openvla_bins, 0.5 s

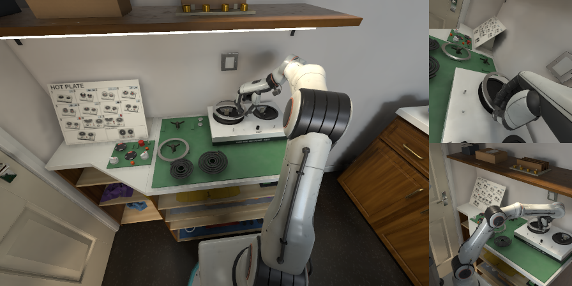R 154 -163 858, -9 66 75, -88 -40 25, 9, tips 22 50 176, 34 81 178, 10 80 178, -14 60 79, -31 59 72. Base. Head -7 46. Camera 631, 0 -70 -72

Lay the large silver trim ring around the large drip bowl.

129 132 132 128 128 128 0 128 128 128 128 128 128 128 128 128 128 128 128 128 128 128 128 128 128 128 128
